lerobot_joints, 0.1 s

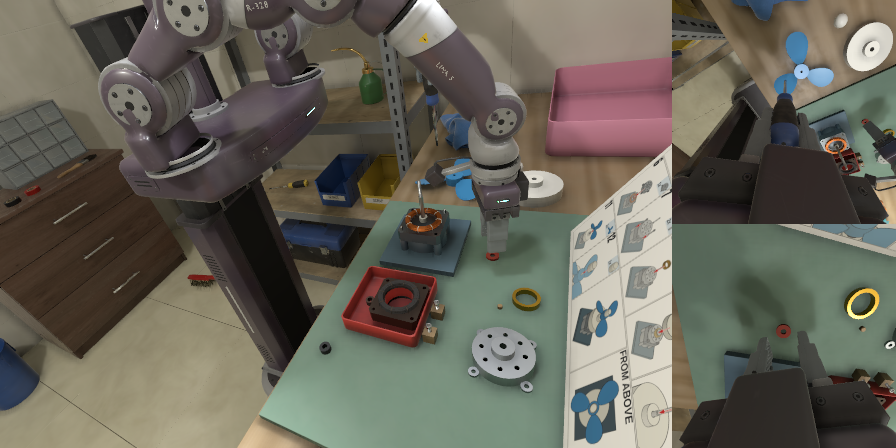R joints -19 57 24 62 0 36 -3, 520 -30 59, 0 0 -100, 37 -93 0, 34. L joints 11 -5 40 108 0 37 40, 353 243 256, 0 0 -100, 77 -63 0, 29. Torso joints 804. Base. Camera 584 -545 497, -49 66 -57, 87 43 -24
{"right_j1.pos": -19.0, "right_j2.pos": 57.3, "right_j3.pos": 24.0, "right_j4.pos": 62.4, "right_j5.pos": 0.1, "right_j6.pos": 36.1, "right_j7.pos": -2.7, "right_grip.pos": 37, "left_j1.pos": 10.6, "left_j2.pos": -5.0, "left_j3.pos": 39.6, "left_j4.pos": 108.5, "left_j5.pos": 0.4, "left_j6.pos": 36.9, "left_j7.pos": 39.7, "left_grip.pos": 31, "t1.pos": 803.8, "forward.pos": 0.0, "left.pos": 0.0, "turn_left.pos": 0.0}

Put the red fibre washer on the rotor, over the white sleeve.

{"right_j1.pos": -19.1, "right_j2.pos": 57.1, "right_j3.pos": 24.3, "right_j4.pos": 62.7, "right_j5.pos": 0.0, "right_j6.pos": 35.5, "right_j7.pos": -2.6, "right_grip.pos": 37, "left_j1.pos": 10.6, "left_j2.pos": -5.0, "left_j3.pos": 39.6, "left_j4.pos": 108.4, "left_j5.pos": 0.4, "left_j6.pos": 36.9, "left_j7.pos": 39.7, "left_grip.pos": 0, "t1.pos": 803.8, "forward.pos": 0.0, "left.pos": 0.2, "turn_left.pos": 0.0}
